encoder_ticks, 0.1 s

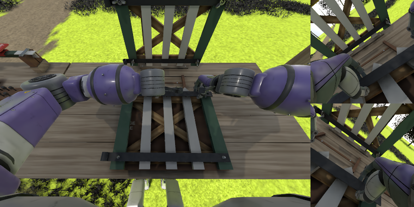R joints 93 67 -95 131 32 -66 78, 437 -209 916, 0 0 -100, 100 0 0, 25, tips 15 26 124, 23 65 125, 6 65 125, -10 43 56. L joints 83 24 -84 119 26 -97 87, 438 -8 915, 1 0 -100, -100 0 -1, 25, tips 15 -26 124, 24 -66 126, 6 -66 125, -11 -43 55. Torso joints 463. Base. Head 0 60. Camera 138 0 1333, 50 0 -87, 0 -100 0
3107,2812,970,3537,2414,1292,2938,25,15,26,124,23,65,125,6,65,125,-10,43,56,2989,2326,1093,3404,2340,950,3042,25,15,-26,124,24,-66,126,6,-66,125,-11,-43,55,463,0,0,2048,2049,2734

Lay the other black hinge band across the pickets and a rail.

3096,2811,966,3534,2394,1302,2944,10,17,48,117,22,52,121,5,56,121,-10,43,56,2983,2327,1084,3406,2320,952,3047,10,17,-49,117,22,-54,122,6,-56,121,-10,-43,56,463,0,0,2048,2049,2732
